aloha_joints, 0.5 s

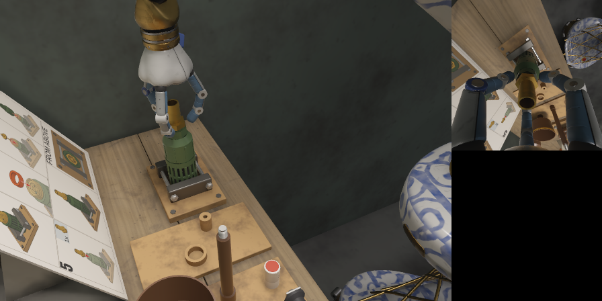R joints 8 45 -27 67 19 72 -164, 584 -226 174, 0 0 -100, -64 77 0, 48, tips 0 -32 147, 27 16 146, -28 16 147. Torso joints 474. Base. Camera 593 383 580, -13 -77 -63, -98 20 -5
[0.146, 0.781, -0.473, 1.172, 0.338, 1.264, -2.863, 0.34, 0.000, -0.032, 0.147, 0.027, 0.016, 0.146, -0.028, 0.016, 0.147, 0.474, 0.000, 0.000, 0.000]

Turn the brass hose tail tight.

[0.530, 0.746, 0.225, 1.176, -0.165, 1.235, -3.013, 0.34, 0.000, -0.032, 0.147, 0.028, 0.016, 0.146, -0.028, 0.016, 0.146, 0.475, 0.000, 0.000, 0.000]
